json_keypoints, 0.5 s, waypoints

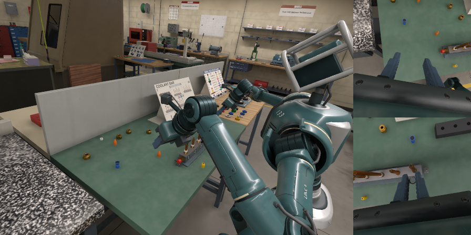R 418 -145 190, 51 3 -86, 7 -100 1, 15. L 399 409 265, 58 -21 -79, -34 -94 0, 50. Base. Camera 116 829 586, 46 -78 -42, -83 -54 10
{"right": {"points": [357.9, -148.8, 293.3, 417.2, -127.7, 189.6, 419.7, -162.7, 189.9]}, "left": {"points": [329.1, 434.0, 359.6, 386.8, 376.1, 265.0, 410.7, 441.9, 265.2]}, "base": [0.0, 0.0, 0.000]}

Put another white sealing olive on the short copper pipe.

{"right": {"points": [370.7, -78.5, 254.3, 431.5, -67.5, 150.9, 431.7, -87.5, 150.8]}, "left": {"points": [328.9, 434.2, 359.7, 386.7, 376.2, 265.3, 410.6, 442.0, 265.4]}, "base": [-0.1, 0.2, 0.000]}
